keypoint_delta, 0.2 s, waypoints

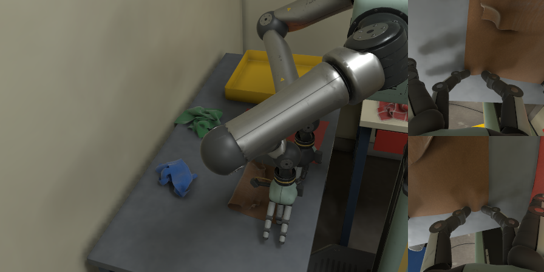R 244 980 1017, 0 100 0, 55 0 84, 18, tips 0 -19 144, 23 101 131, 0 17 146, -23 99 133. L 162 980 865, -1 100 -1, 37 1 93, 20, tips 0 19 144, 23 -102 129, 0 -18 146, -23 -102 129. Base. Camera 998, -4 61 79, 100 7 0

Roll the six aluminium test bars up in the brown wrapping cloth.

R499503498504499507496499495t500503500i500502499m500497500r500504496 L501502502496499494501499505t500497501i500500500m500504501r500499500 B500500500
